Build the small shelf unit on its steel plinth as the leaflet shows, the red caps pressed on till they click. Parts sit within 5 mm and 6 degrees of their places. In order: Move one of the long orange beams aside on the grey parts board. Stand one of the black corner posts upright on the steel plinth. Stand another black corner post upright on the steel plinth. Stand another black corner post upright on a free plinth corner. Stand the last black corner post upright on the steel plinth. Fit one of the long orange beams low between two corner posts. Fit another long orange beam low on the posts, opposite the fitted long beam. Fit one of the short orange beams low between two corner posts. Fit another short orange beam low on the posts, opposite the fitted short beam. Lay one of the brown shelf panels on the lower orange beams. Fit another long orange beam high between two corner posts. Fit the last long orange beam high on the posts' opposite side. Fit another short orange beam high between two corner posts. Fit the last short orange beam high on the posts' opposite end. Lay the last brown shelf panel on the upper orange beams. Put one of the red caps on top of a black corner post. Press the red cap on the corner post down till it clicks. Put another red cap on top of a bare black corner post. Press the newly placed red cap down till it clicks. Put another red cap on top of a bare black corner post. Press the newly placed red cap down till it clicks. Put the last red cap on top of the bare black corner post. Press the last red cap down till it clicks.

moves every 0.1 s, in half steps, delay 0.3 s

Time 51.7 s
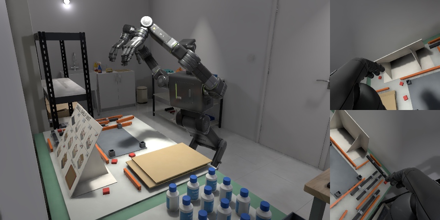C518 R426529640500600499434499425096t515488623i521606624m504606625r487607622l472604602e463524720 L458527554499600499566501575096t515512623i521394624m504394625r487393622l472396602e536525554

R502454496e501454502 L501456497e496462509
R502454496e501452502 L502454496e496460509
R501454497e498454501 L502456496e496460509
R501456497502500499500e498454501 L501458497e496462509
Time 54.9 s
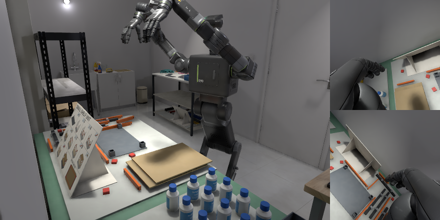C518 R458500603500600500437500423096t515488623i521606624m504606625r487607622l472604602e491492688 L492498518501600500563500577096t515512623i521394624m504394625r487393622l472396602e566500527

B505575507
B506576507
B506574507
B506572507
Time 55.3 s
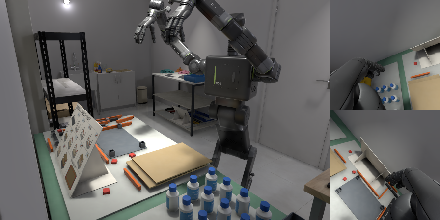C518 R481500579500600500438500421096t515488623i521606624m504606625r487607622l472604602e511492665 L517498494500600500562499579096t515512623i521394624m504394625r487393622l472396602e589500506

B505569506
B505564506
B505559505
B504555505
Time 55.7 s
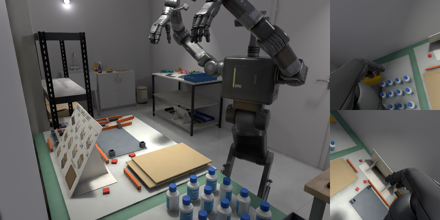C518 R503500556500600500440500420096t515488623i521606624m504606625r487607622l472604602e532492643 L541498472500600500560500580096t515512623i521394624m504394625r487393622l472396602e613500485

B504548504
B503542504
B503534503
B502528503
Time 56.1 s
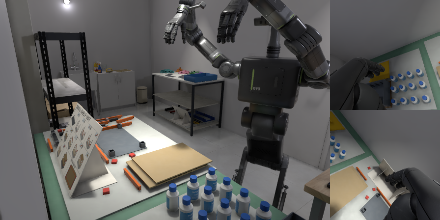C518 R519500540500600500441500419096t515488623i521606624m504606625r487607622l472604602e550492625 L558498457500600500559500580096t515512623i521394624m504394625r487393622l472396602e633500469

B502520502
B501512501
hold
B500496500
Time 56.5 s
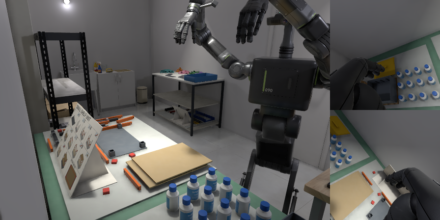C518 R532500528500600500442500419096t515488623i521606624m504606625r487607622l472604602e560492614 L572498445500600500558500581096t515512623i521394624m504394625r487393622l472396602e645500459

B501490501
B503484502
L498498501 B504478502
B505472503
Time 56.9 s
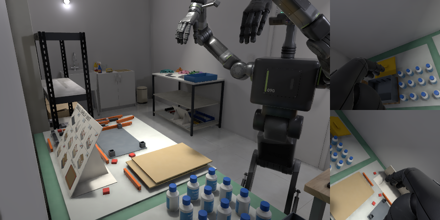C518 R533500527500600500442500419096t515488623i521606624m504606625r487607622l472604602e562492612 L573498444500600500558500581096t515512623i521394624m504394625r487393622l472396602e647500457

B506467503
B507462504
B507457504
B508452505
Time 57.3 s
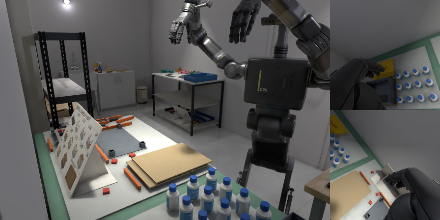C518 R524500531500600500442500418096t515488623i521606624m504606625r487607622l472604602e554492615 L564498448500600500558500582096t515512623i521394624m504394625r487393622l472396602e640499461

B509449505
B510445505
B510442505
B511441506
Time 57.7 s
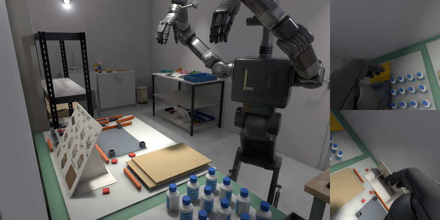C518 R507500537500600500443500418096t515488623i521606624m504606625r487607622l472604602e537492622 L549498455500600500557500582096t515512623i521394624m504394625r487393622l472396602e625499468

B511439506
B511439506
B511438506
R506496499 B511437506
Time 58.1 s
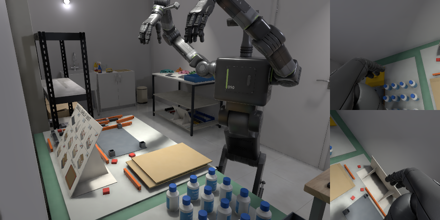C518 R485500545500600500445500417096t515488623i521606624m504606625r487607622l472604602e515492630 L528498464500600500555500583096t515512623i521394624m504394625r487393622l472396602e605499478

B511438506
B510441506
B510443505
B510445505
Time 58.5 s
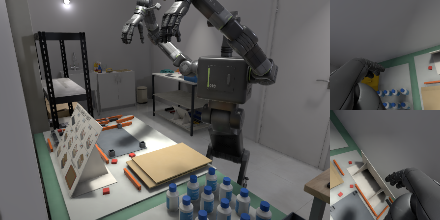C518 R462500553500600500446500416096t515488623i521606624m504606625r487607622l472604602e490492638 L506498472500600500554500584096t515512623i521394624m504394625r487393622l472396602e583500488

B510448505
B508452505
B507457504
B507462504
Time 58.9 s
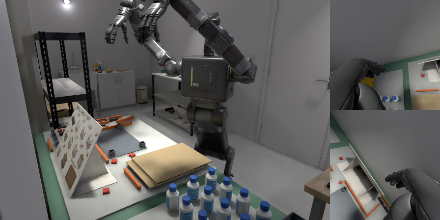C518 R440500561500600500447500415096t515488623i521606624m504606625r487607622l472604602e467492646 L485498481500600500553500585096t515512623i521394624m504394625r487393622l472396602e562500497

B506467503
B505473502
B504478502
B503484502
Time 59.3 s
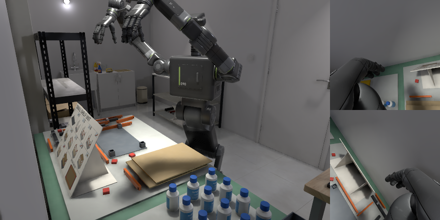C518 R424500566500600500448500414096t515488623i521606624m504606625r487607622l472604602e449491652 L470498486501600500552500586096t515512623i521394624m504394625r487393622l472396602e546500503

B501490501
hold
hold
hold
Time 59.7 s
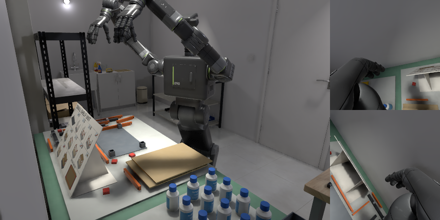C518 R416500568500600500449500414096t515488623i521606624m504606625r487607622l472604602e439491654 L463498488501600500551499586096t515512623i521394624m504394625r487393622l472396602e537500507

hold
hold
R497498499501502497500 L503498498499502503500
R493496488506508482500 L531488481496508512500e545508454
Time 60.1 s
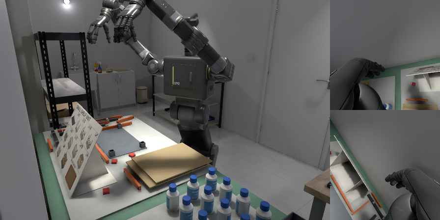C518 R417500568500600500449500414096t515488623i521606624m504606625r487607622l472604602e438491655 L463498489500600500551500586096t515512623i521394624m504394625r487393622l472396602e536500507

R487494475513516467500 L565484461492516521500e591510419
R479500454515524458500 L596494449491516520500e620512412
R471508440514526457500 L606512450495512515500e631512426
R458520434512528458500 L607524464498508508500e625516441
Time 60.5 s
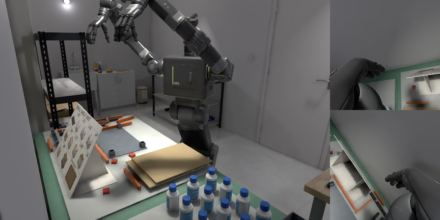C518 R415500568505600501447503415096t515488623i521606624m504606625r487607622l472604602e438490653 L464497488497600499553502585096t515512623i521394624m504394625r487393622l472396602e539500504

R447532436509528457500e459504405 L604534479500506504500e613530451
R442540439507530458500e453520407 L602538490499504503500e610532462
R443548441506530459500e453534410 L600540491e612530472
R447554443507530461500e456542415 L605540493502502499500e608534482
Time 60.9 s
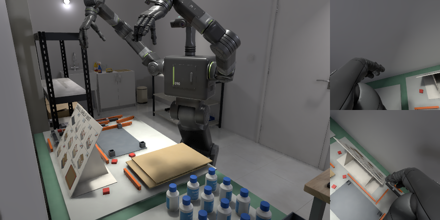C518 R409502555538592507437532429096t515488623i521606624m504606625r487607622l472604602e436483637 L486500478485599495560513579096t515512623i521394624m504394625r487393622l472396602e565503488

R453558449507532461500e457550421 L608542493e599542487
R454562455507534461500e464554428 L608544493501502497500e596546493
R458564462508534463500e467558433 L605546495e596546501
R461566470508534463500 L603546496502500496500e596546508
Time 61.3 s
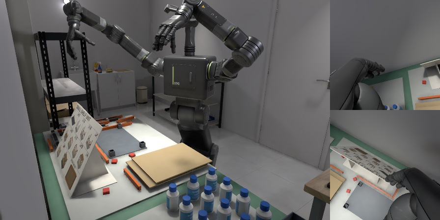C518 R398512543564577501437554444096t515488623i521606624m504606625r487607622l472604602e427489618 L506508476484599495561514578096t515512623i521394624m504394625r487393622l472396602e587510482

R466564478509536464500 L601546497504500495500e595546515
R471558487509538464500 L602546499503498493500e596542524
R479550492508538467500 L603546501501498495500
R486538497509540469500 L602544499501498495500
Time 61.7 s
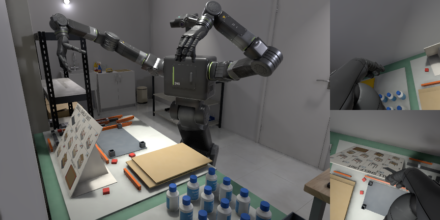C518 R391523535580560489442571460096t515488623i521606624m504606625r487607622l472604602e420500604 L524517475485599495562513578096t515512623i521394624m504394625r487393622l472396602e607520482

R491528501510538473500 L602546499503498493500
R497514502506526482500 L600546500505496492500
R501504502 L598546500505496492500
L598548500503494493500
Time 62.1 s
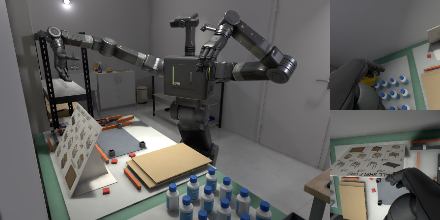C518 R386534532586538467454587483096t515488623i521606624m504606625r487607622l472604602e416508601 L547528475489599496561510579096t515512623i521394624m504394625r487393622l472396602e628528488

L598552504502492492500
L592554513504488491500
L580550517505484490500
L550532514502488492500
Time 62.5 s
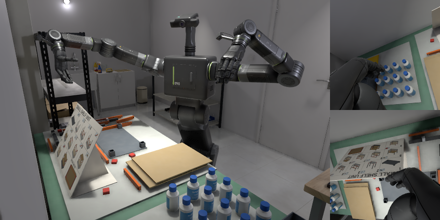C518 R385535532585534461458590487096t515488623i521606624m504606625r487607622l472604602e415509603 L567538475494600498558505581096t515512623i521394624m504394625r487393622l472396602e646535502

hold
L500500500
hold
hold
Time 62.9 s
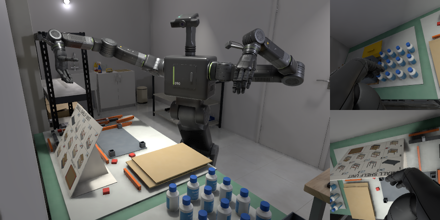C518 R386535532585535461458590487096t515488623i521606624m504606625r487607622l472604602e415509603 L581546478500600500552500586096t515512623i521394624m504394625r487393622l472396602e658538518

hold
hold
R502496503 L503496501
hold
hold
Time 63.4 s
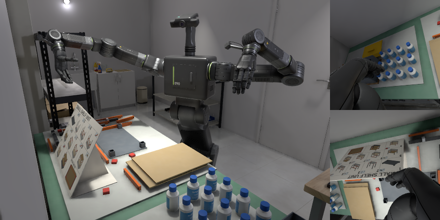C518 R385535532585535461458590487096t515488623i521606624m504606625r487607622l472604602e416509603 L580547477500600500552500586096t515512623i521394624m504394625r487393622l472396602e658538519

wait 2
Ri501500500r500492501l500499501
Ri502500500m501500500r500462496l502480507
Ri502500500m502500500r502437471l505448498
Rm502500500r502447450l507438471
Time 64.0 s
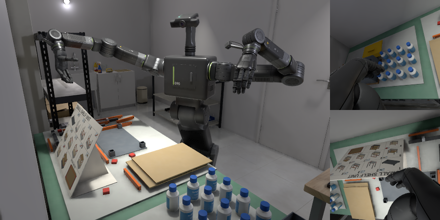C518 R385535532585535461458590487096t515488623i521606624m504606625r487607622l472604602e416509603 L581546477500600500552500586096t515512623i521394624m504394625r487393622l472396602e658538519

Rr502474451l505459452
Rr501495473l502486462
Rl500500483
hold
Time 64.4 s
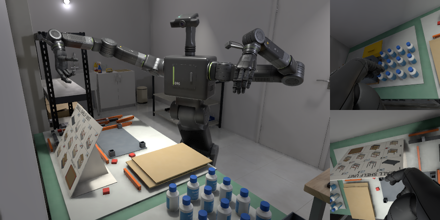C518 R385535532585535461458590487096t515488623i523606624m506606625r489544594l477552600e416509603 L581546477500600500552500586096t515512623i521394624m504394625r487393622l472396602e658538519

R498498513507504508500t500505501i501491501m500494500r500501499l501501497
R493500535517510525500t500511501i501486501m500489500r500501499
R490508562526514536500t500511501i500486500m500488500
R489526586535518535500t500512500i500489500m500488500 L502498503
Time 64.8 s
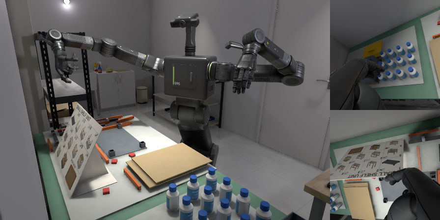C518 R385535532585535461458590487096t515488623i523606624m506606625r490539567l478538561e416509603 L581546477500600500552500586096t515512623i521394624m504394625r487393622l472396602e658538519

R491542597541518529500t500512500i500488500m500488500
R494552599544518527500t500513500i500487500m500488500
R500554593545516524500t500513500i500488500m500488500
R506556592547516523500t500511500i500488500m500488500
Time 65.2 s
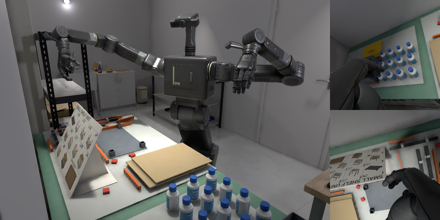C518 R383538543573557461441580506076t515500624i524589625m506593625r490540566l479539559e417503616 L581546477500600500552500586096t515512623i521394624m504394625r487393622l472396602e658538518

R511556592548516522500t500510500i500488500m500488500
R515558591548514522500t500509500i500489500m500488500
R516560588549512519500t500510500i500495500m500489500
R518564587548512518500t500510500i500496500m500495500
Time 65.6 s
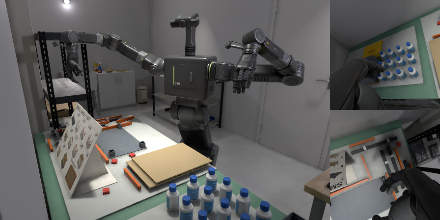C518 R382550563557578474430562536045t515516624i524574625m506578625r490540566l479539559e420501630 L581546478500600500552500586096t515512623i521394624m504394625r487393622l472396602e658538519

R518566585546510519500t500504500m500496500
R518568585544508518500t500504500
R516572584540508516500t500505499i499497499m500496499r500500499
R513574583536508513500t500502500i499500500m500499500e498506504
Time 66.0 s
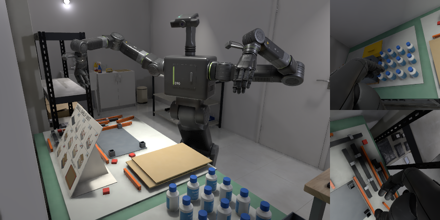C518 R385563583543590498428536559022t515527624i524564625m506564625r490540566l479539559e422501636 L581546478500600500552500586096t515512623i521394624m504394625r487393622l472396602e658538519

R509574581531508512500i500501500e495510503
R506576580525508511500e494514506
R504580580520508509500
R499580580516508507500r500500501
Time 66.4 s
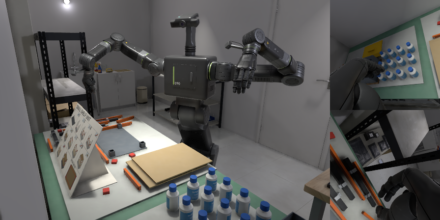C518 R388578601532592521429509570014t515532624i523561625m506561625r490540566l479539559e422502639 L581546477500600500552500586096t515512623i521394624m504394625r487393622l472396602e658538519

R496580579509508507500
R494582579504510507500
R493584577495512508500
R490586576487514506500
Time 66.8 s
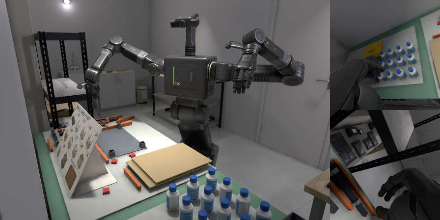C518 R388594618528590533433494574016t515531624i524562625m506562625r490540566l479539559e421506641 L581546477500600500552500586096t515512623i521394624m504394625r487393622l472396602e658538519

R488588573483514506500
R486588567483512506500
R488570549486508504500
R494534525
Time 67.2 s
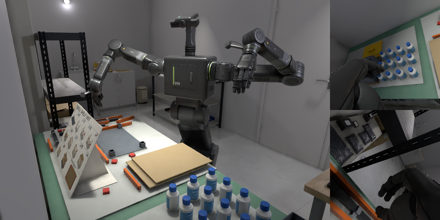C518 R387612634527592528440494580016t515531624i524563625m506562625r490540566l479539559e420513647 L581546478500600500552500586096t515512623i521394624m504394625r487393622l472396602e658538519

hold
hold
R501498495
R501502497
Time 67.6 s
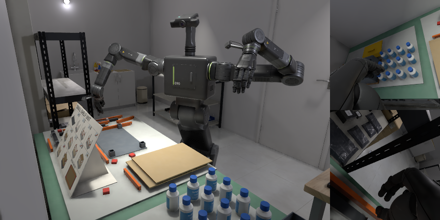C518 R385626644527595517445501583016t515531624i524563625m506562625r490540566l479539559e420518650 L581546478500600500552500586096t515512623i521394624m504394625r487393622l472396602e658538519

R501516497
R501528497
R500538496499498503500
R500538496
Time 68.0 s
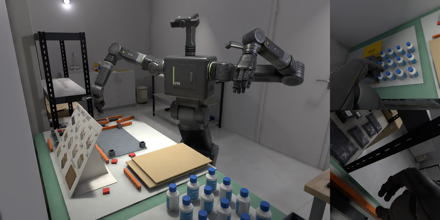C518 R385626644526595517445500583016t515531624i524563625m506562625r490540566l479539559e420518650 L581546478500600500552500586096t515512623i521394624m504394625r487393622l472396602e658538519

R500530496
R501518497
R501514497
R501514497
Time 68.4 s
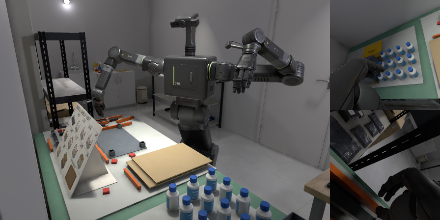C518 R385633644525595517444500583016t515531624i524563625m506562625r490540566l479539559e418525651 L581546478500600500552500586096t515512623i521394624m504394625r487393622l472396602e658538519

R499514498
R499514498
R501516497
R501516497
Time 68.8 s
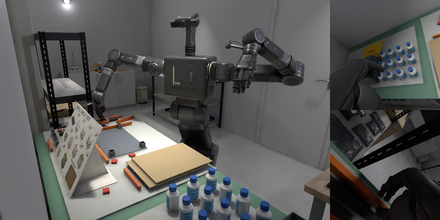C518 R385636643525595517444500583016t515531624i524563625m506562625r490540566l479539559e418529652 L581546478500600500552500586096t515512623i521394624m504394625r487393622l472396602e658538519

R499508498
R501502497
Rt500498500
hold
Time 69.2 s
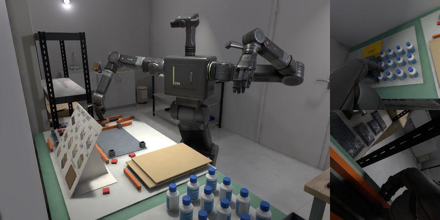C518 R385640644525595517444500583015t515532624i524563625m506562625r490540566l479539559e418532652 L581546478500600500552500586096t515512623i521394624m504394625r487393622l472396602e658538519

hold
hold
hold
R499500494
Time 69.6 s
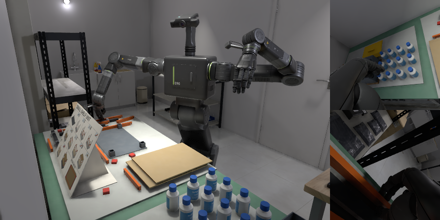C518 R385640643525595517444500583015t515532624i524563625m506562625r490540566l479539559e418533652 L581546478500600500552500586096t515512623i521394624m504394625r487393622l472396602e658538519

hold
hold
Rt500499501
hold
hold
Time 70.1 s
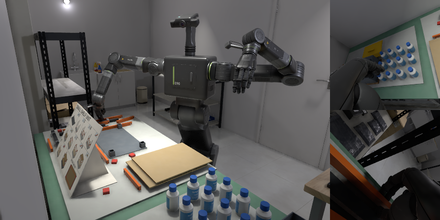C518 R385641643525595517444500583016t515531624i524563625m506562625r490540566l479539559e418533653 L581546478500600500552500586096t515512623i521394624m504394625r487393622l472396602e658538519

Rt500505500i500495500m500495500
Rt500507500
Ri500495500m500494500
Rt500502500i500495500m500500499
Rt501506498i499497499m500497498r500500499
Rt502514495i499494498m500493497r500500497l500500498
Rt502521492i498492496m500490496
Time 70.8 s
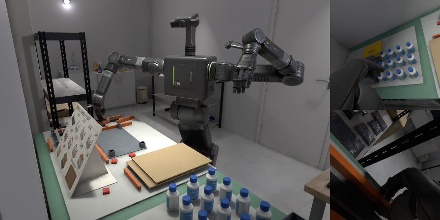C518 R385641643525595517444500583008t515535625i524559626m506558626r490540566l479539559e418533653 L581546478500600500552500586096t515512623i521394624m504394625r487393622l472396602e658538519

Rt502521492i498491496r500500497l501500497
Rt502521492i498490496m499490495r500500497
Rr500500497l501500498
Rr500500497l500500498
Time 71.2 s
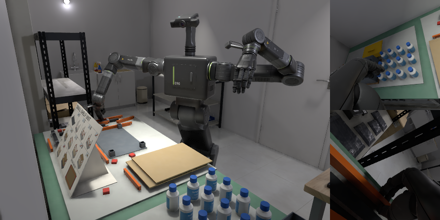C518 R385641643525595517444500583006t515536625i524558626m507557625r490540564l479539558e418534653 L581546478500600500552500586096t515512623i521394624m504394625r487393622l472396602e658538519

Rr500500497l500500498
hold
Rr500501497l500501498
hold
Rl501499501
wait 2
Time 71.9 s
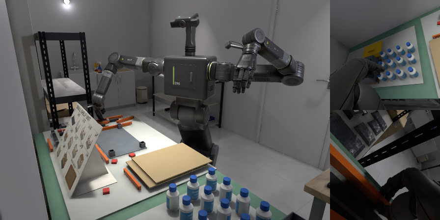C518 R385641643525595517444500583006t515537625i524557625m506557625r491540558l479540553e418534653 L581546478500600500552500586096t515512623i521394624m504394625r487393622l472396602e658538519

Rl501499501
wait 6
R499490498
R499480498
R499464498
R501454497
R501446497e503440482
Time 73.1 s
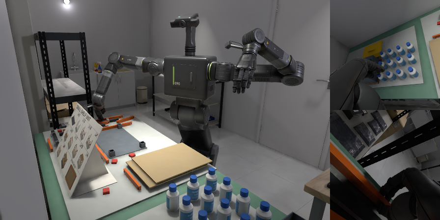C518 R385640643525595517444500583006t515537625i524557625m506557625r491541557l480538554e418533653 L581546478500600500552500586096t515512623i521394624m504394625r487393622l472396602e658538519

R501448497
R501464497
hold
hold
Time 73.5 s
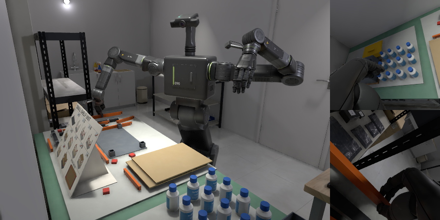C518 R385631643525595517444500583006t515537625i524557625m506557625r491541557l480538554e418524650 L581546478500600500552500586096t515512623i521394624m504394625r487393622l472396602e658538519

hold
hold
R501496497497488499500
R502492496496474500500
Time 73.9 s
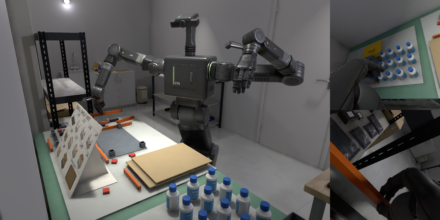C518 R385628643525595517444500583006t515537625i524557625m506557625r491541557l480538554e419519649 L581546478500600500552500586096t515512623i521394624m504394625r487393622l472396602e658538519

R502488496494460501500
R504488495494452501500
R508486493493446500500
R511486491492444498500
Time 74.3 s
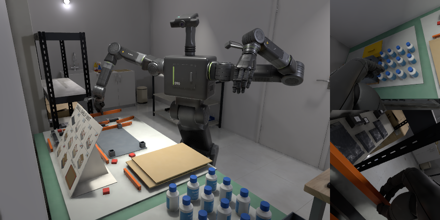C518 R385628643523596518435501576006t515537625i524558625m506557625r491541557l480538554e419517649 L581546478500600500552500586096t515512623i521394624m504394625r487393622l472396602e658538519

R512486488492444498500
R513486487493446497500
R515486486495446499500
R517486485496444498500
